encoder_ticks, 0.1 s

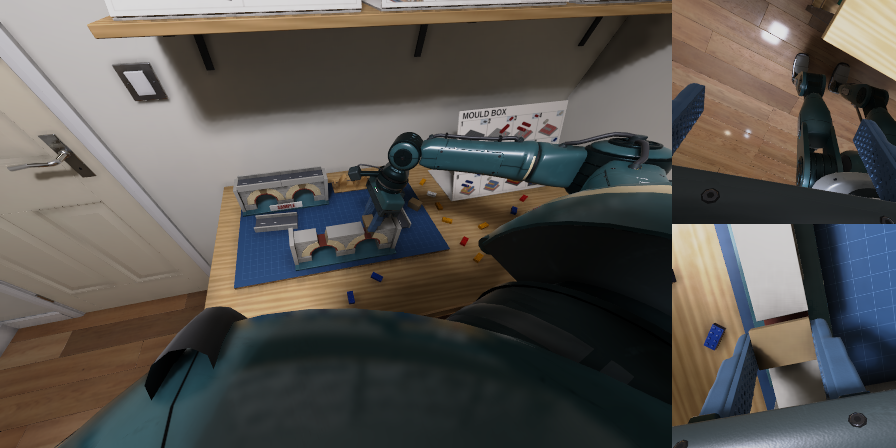R joints 60 71 -74 112 85 -70 -36, 407 -289 954, 6 24 -97, 96 -27 0, 39. L joints 147 75 -121 130 -64 101 -127, 300 301 1193, 0 0 -100, 0 -100 0, 110. Torso joints 485. Base. Head -26 50. Camera 98 -34 1409, 57 -28 -77, -44 -90 0
2728,2854,1204,3318,3012,1252,1637,39,3723,2906,676,3524,1323,3197,605,110,485,0,0,2048,1748,2619

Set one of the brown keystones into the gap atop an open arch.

2723,2853,1202,3316,3009,1256,1636,36,3724,2906,675,3524,1323,3197,605,110,485,0,0,2048,1748,2618
